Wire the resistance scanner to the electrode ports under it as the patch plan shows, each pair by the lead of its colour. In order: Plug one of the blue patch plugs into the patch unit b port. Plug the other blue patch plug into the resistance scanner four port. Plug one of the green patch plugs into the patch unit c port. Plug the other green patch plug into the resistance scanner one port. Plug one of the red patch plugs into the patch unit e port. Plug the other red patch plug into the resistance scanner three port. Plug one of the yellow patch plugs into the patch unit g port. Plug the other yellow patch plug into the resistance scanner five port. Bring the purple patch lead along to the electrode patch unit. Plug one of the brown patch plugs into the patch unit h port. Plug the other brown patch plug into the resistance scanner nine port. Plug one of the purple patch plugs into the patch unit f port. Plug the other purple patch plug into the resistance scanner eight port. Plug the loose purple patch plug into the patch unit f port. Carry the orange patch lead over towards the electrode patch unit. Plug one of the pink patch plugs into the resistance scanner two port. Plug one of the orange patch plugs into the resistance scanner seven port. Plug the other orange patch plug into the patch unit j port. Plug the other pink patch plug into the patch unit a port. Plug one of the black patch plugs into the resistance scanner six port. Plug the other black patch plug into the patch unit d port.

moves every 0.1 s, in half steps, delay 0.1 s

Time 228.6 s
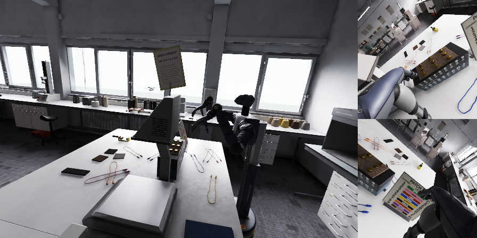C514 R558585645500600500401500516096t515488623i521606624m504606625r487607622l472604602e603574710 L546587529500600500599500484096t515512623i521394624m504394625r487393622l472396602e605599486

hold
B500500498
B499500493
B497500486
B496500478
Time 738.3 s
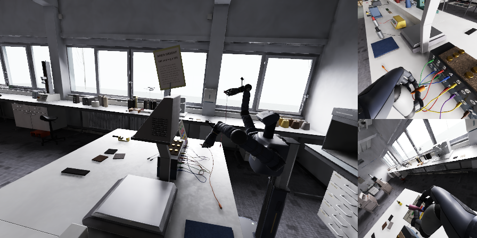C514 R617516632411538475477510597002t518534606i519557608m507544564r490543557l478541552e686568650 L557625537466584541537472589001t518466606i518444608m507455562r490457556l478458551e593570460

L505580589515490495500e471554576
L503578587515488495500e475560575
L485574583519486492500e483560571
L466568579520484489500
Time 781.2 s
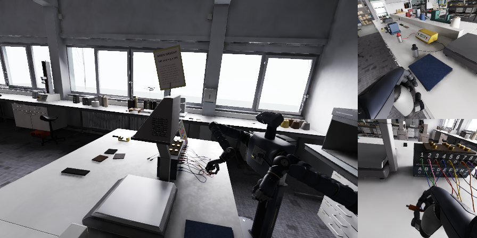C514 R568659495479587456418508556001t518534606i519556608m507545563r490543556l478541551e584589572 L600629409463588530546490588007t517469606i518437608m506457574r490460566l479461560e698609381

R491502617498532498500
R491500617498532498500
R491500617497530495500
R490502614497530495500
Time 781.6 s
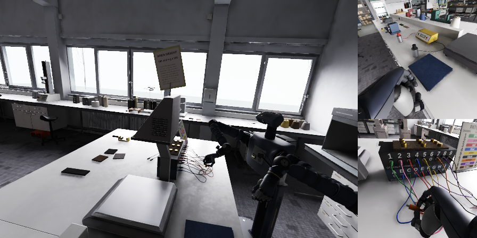C514 R566659520470587460433511574001t518534606i518556608m507545563r490543556l478541551e587589592 L600629409463588530546490588007t517469606i518437608m506457574r490460566l479461560e698609381

R489502616498532498500t501507497i501493496e534504589
R492500615498532498500t501504498i501495498r500500499l500501500e542504589
R492500613498530498500i501496498e548510590
R492500613498530498500t501503498e555518589
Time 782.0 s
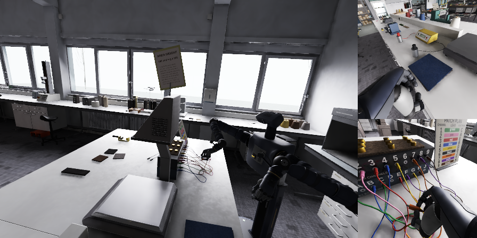C514 R563659546464587466452515587001t518534606i518557608m507545563r490543556l478542551e595590612 L600629409463588530546490588007t517469606i518437608m506457574r490460566l479461560e698609381

R490504614497534497500t500503499l501500500e558522582
R488514612497538495500m500500501r500500501e555526569
R484528603497544495500e541528550
R480546594497552497500e522528529
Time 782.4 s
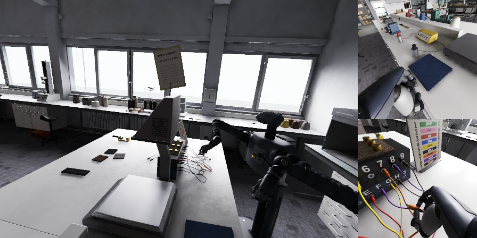C514 R561661571458587473477518596002t518534606i519557608m507545563r490543556l478542551e607595630 L600629409463588530546490588007t517469606i518437608m506457574r490460566l479461560e698609381

R473556580495554497500t500504498e506524511
R463556568495550495500
R455542550497536497500
R448528534498520500500t500506498i501493497
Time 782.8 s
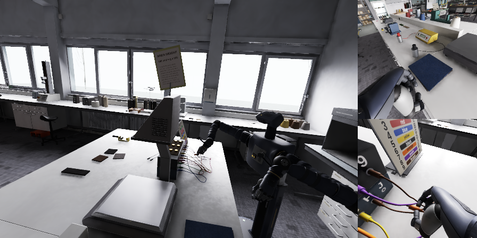C514 R554673588453588487514522596002t518534606i519557608m507545563r490543557l478542551e609600634 L600629409463588530546490588007t517469606i518437608m506457574r490460566l479461560e698608381

R446514521500510500500t500507497i501493496m500500499r500500499
R448506513t500508497i501492496
R449504510t500507497
R451504510t500505498i501495498
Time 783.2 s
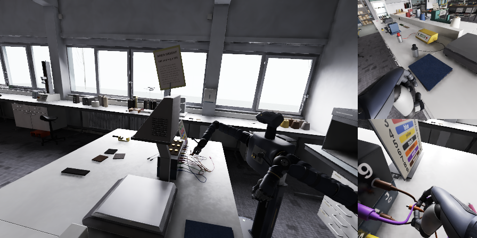C514 R542676592453588490521522595002t518534606i518556608m507545563r490543556l478542551e606602631 L600629409463588530546490588007t517469606i518437608m506457574r490460566l479461560e698609381

R461504508
R472502504m500500501
R485500503
hold
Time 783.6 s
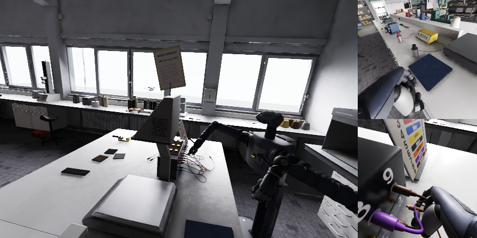C514 R534677594453588490521522595002t518534606i519556608m507545563r490543556l478542551e603602628 L600629409463588530546490588007t517469606i518437608m506457574r490460566l479461560e698609381

hold
hold
hold
R494500501498504500500
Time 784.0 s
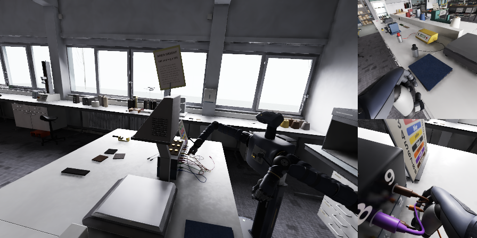C514 R534677594453587490521522595002t518534606i519556608m507545563r490543556l478542551e603602628 L600629409463588530546490588007t517469606i518437608m506457574r490460566l479461560e698609381

R487500503498506500500
R485500503
R487500501
R489498502
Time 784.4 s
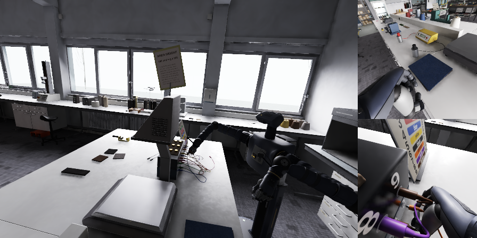C514 R532677594453588490523523594002t518534606i519556608m507545563r490543556l478542551e602603627 L600629409463588530546490588007t517469606i518437608m506457574r490460566l479461560e698608381

R491500502
hold
R498500502
Rt501506498i501494497
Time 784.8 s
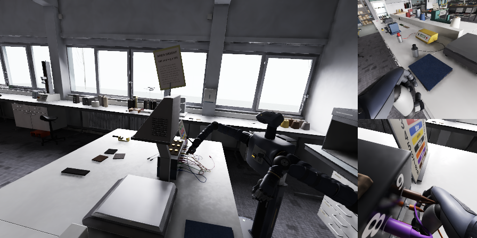C514 R531676595453587490523523595002t517534606i519556608m507545563r490543556l478542551e601603626 L600629409463588530546490588007t517469606i518437608m506457574r490460566l479461560e698608381

R498500502500500498500t501507497i501493496
Rt501508496i501492495m500500499
Ri502491495
Rt502510496i502490495
